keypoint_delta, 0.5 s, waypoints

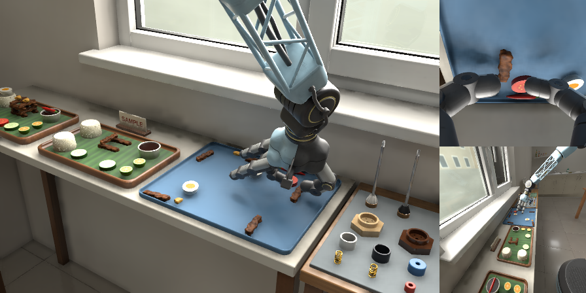R 167 503 812, 7 90 43, -92 -11 38, 27, tips 0 -26 158, 30 125 157, 0 24 160, -30 125 157. Camera 1336, 1 45 89, 100 -2 0

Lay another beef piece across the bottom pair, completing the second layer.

R501502500511500490507499504t500500500i500500500m500500500r500500500
